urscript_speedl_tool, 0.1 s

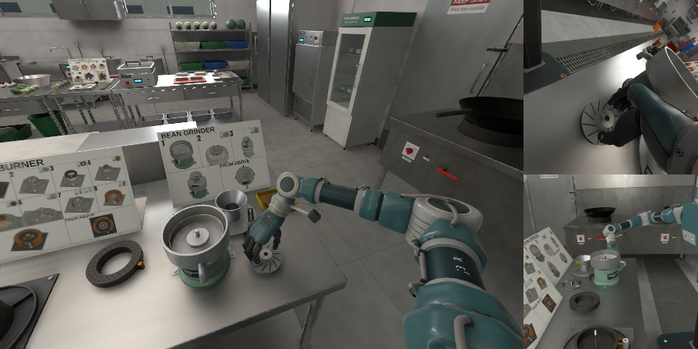R 11 554 383, 0 100 -1, -79 0 -61, 57, tips 15 11 125, 21 83 125, 4 83 125, -12 83 122, -27 85 110. Base. Camera 596, 0 57 82, 100 0 0

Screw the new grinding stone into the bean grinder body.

speedl(in_tool([-0.006, 0.002, 0.044, 0.00, 0.00, 0.00]), a=5)
rq_move(125)
set_thumb([-0.010, -0.111, 0.010])
set_index([0.000, 0.040, 0.000])
set_middle([0.000, 0.037, -0.001])
set_ring([0.000, -0.036, 0.000])
set_little([0.004, 0.015, 0.004])
set_base([0.000, 0.000, 0.00])
